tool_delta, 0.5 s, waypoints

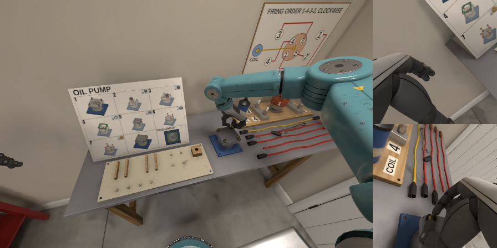R 209 419 398, -1 100 0, 97 0 -26, 6, tips 20 31 107, 19 60 108, 6 45 63. L -473 330 116, 0 100 0, 25 0 -97, 96, tips 15 12 123, 21 -106 124, 4 -106 125. Base. Head -14 44. Camera 480, 0 70 71, 100 0 0

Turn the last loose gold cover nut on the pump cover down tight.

R502502500500500440502t499499500i500504499m500498508 L500500501 B500500500
